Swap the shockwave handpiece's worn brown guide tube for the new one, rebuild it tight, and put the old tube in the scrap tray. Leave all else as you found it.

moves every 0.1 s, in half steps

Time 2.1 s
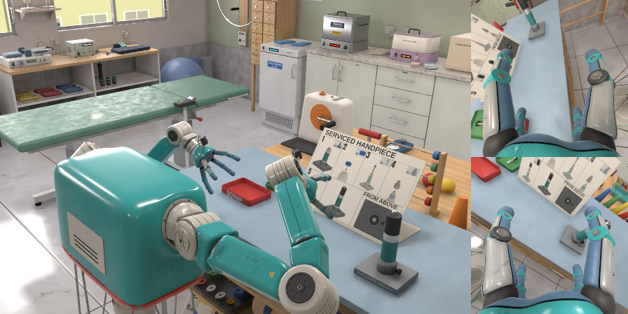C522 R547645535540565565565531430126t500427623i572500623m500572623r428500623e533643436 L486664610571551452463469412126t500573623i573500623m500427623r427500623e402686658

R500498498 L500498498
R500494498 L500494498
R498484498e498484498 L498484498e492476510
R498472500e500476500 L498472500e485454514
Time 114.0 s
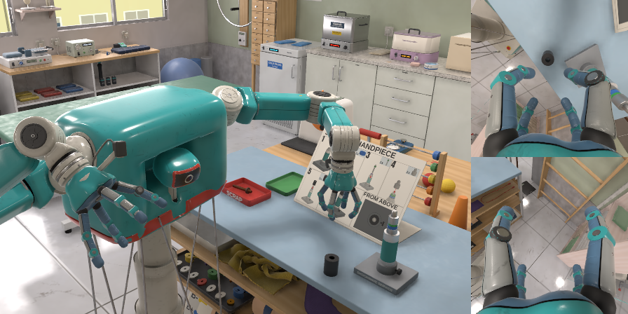C522 R455601423570565471441531425126t500427623i572500623m500572623r428500623e362608419 L567662547501600500549500587062t500538623i538500623m500462623r462500623e563608619

L486560501500434502500
L494560501500440502500
L498562500500444500500
L500562500500448500500
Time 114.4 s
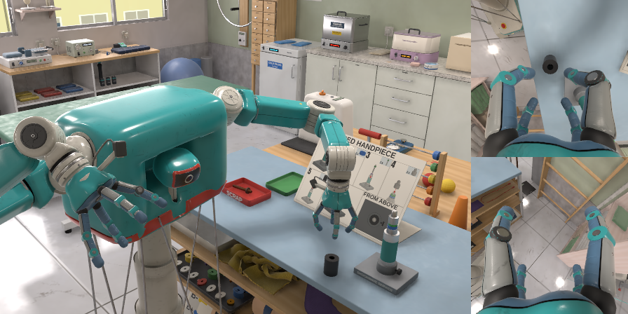C522 R455601423570565471441531425126t500427623i572500623m500572623r428500623e362608419 L566676547500600500506500600062t500538623i538500623m500462623r462500623e561615619

L500562502500452500500
L498556502500462500500
L498546502500472498500
L500530500500482498500
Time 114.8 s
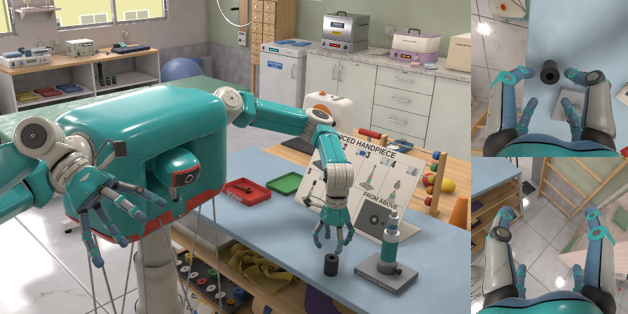C522 R455601423570565471441531425126t500427623i572500623m500572623r428500623e362608419 L566688547500600500480500598062t500538623i538500623m500462623r462500623e560623618

L500512500
hold
hold
hold
L500516500t500495500i495500500m500505500r505500500
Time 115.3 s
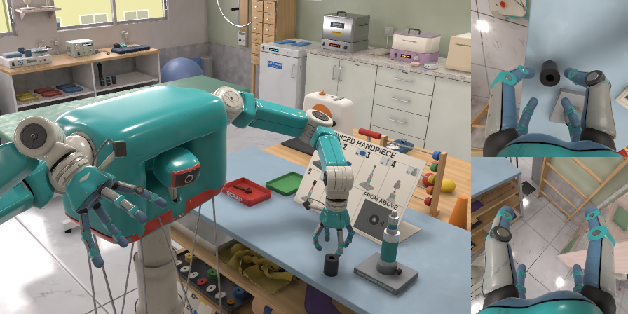C522 R455601423570565471441531425126t500427623i572500623m500572623r428500623e362608419 L566689547500600500478500598062t500538623i538500623m500462623r462500623e559624618

L502538500t500496499i495500499m500506499r506500499
L500550500498500500500t500497500i497500500m500503500r503500500
L500550502t500496499i494500499m500506499r506500499
L500546502t500491498i487500497m500513497r513500497
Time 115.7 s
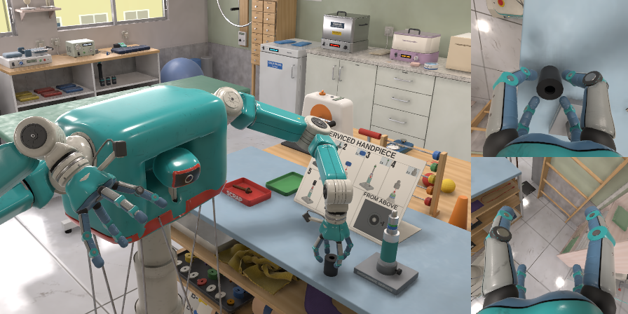C522 R455601423570565471441531425126t500427623i572500623m500572623r428500623e362608419 L566700547500600500478500598052t500533622i532500622m500468623r468500623e558629617

L500540500t500498500i497500500m500504500r503500500
L498524500t500502501i503500501m500497501r497500501
Li507500502r492500502
Lr495500501
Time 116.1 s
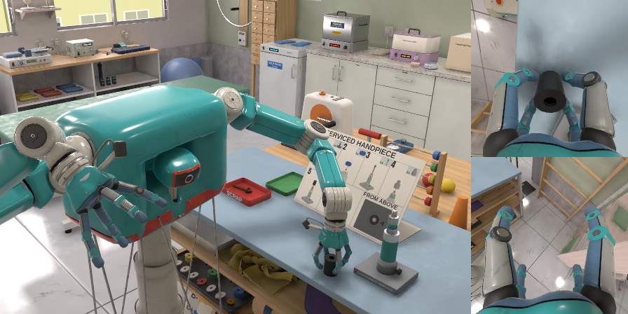C522 R455601423570565471441531425126t500427623i572500623m500572623r428500623e362608419 L566705547500600500478500598051t500533623i532500623m500469623r468500623e557632616

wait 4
Lt500495500i495500500m500505500r505500500
hold
Lt500495500i495500500m500505500r505500500
Lt500495500i495500500m500505500r505500500
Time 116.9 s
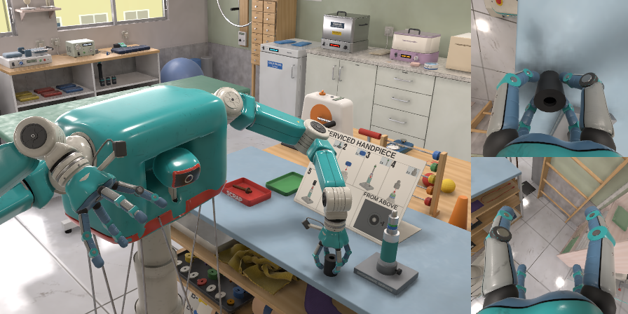C522 R455601423570565471441531425126t500427623i572500623m500572623r428500623e362608419 L566705547500600500478500598044t500528623i529500623m500471623r471500623e557632616

Lt500495500i495500500m500505500r505500500
Lt500495500i495500500m500505500r505500500
Lt500501500i495500500m500501500r502500500
Lt500496498i495500498m500506498r505500498
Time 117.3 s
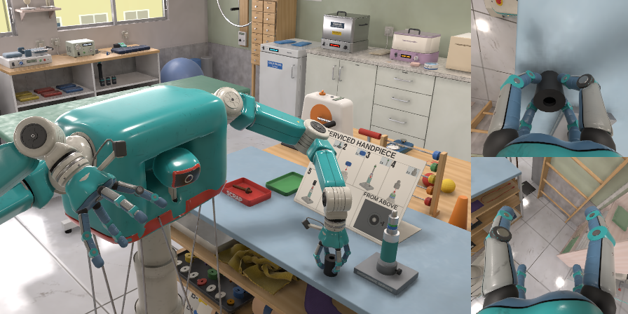C522 R455601423570565471441531425126t500427623i572500623m500572623r428500623e362608419 L566705547500600500478500598039t500526624i525500624m500474624r474500624e557632616

Lt500490496i486500494m500515494r515500494
Lt500483493i478500489m500523489r523500489
Lt500482492i476500488m500525488r525500488
hold
hold
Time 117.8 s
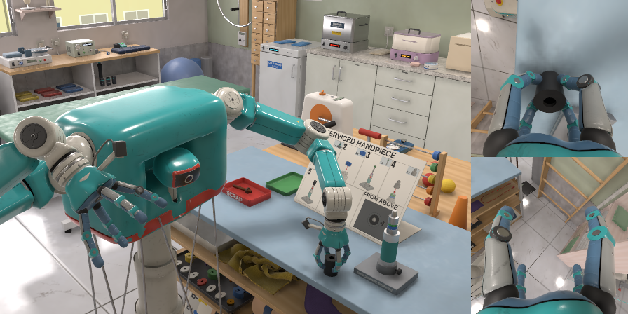C522 R455601423570565471441531425126t500427623i572500623m500572623r428500623e362608419 L566705547500600500478500598035t500524623i524500623m500476623r476500623e557632616

L500478500
L500456500500496500500
L500434500500476500500
L498422500500454502500e512466508
